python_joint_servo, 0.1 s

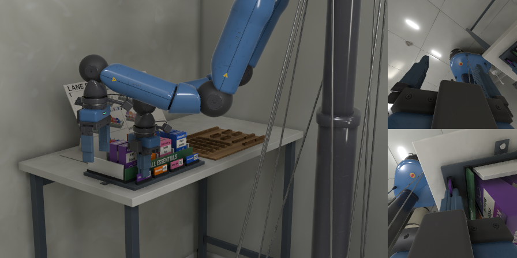R joints -37 19 63 -1 -81 -29, 458 63 35, 3 -1 -100, 91 -41 3, 4. L joints 15 13 97 0 -110 -15, 494 328 175, 0 0 -100, 0 -100 0, 94. Torso joints 832. Base. Camera -153 1758 640, 25 -94 -25, -97 -26 0
right.servo_j([-0.645, 0.339, 1.095, -0.023, -1.415, -0.504])
right.gripper.move(0.004)
left.servo_j([0.264, 0.228, 1.699, 0.000, -1.923, -0.264])
left.gripper.move(0.094)
torso.move(0.832)
base.move(0.000, 0.000, 0.000)

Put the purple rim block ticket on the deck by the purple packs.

right.servo_j([-0.645, 0.340, 1.090, -0.024, -1.413, -0.503])
right.gripper.move(0.018)
